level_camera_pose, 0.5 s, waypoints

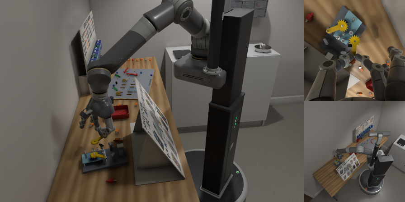R -236 647 877, -9 100 3, -77 -8 63, 1, tips 0 -14 176, 30 102 173, 0 10 178, -30 102 172. Base. Camera 1611, -2 50 87, 100 4 0
R441662469491600503423492563001t500500500i500500500m500500500r500500500 B500500500

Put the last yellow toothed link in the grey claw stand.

R440664463490599502421491560000t500505498m500493498
